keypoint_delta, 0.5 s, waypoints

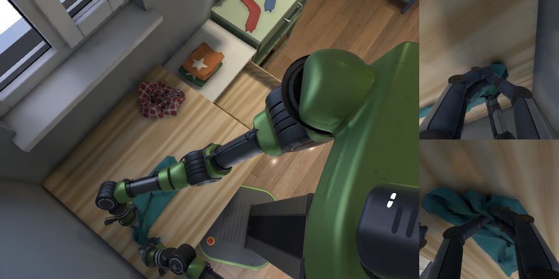R -274 1123 7, 3 100 1, -47 1 88, 0, tips 0 -5 141, 12 6 144, -12 6 144. L -207 1111 -105, -36 90 24, -90 -27 -35, 0, tips 0 3 144, 12 -3 146, -12 -2 146. Base. Camera 1918, 3 96 28, 100 -3 0

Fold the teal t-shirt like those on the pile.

R496471508484500494483500493t500516491i500485493m500486493 L494491508509506490510506487t500502500i500499500m500498500 B500500500
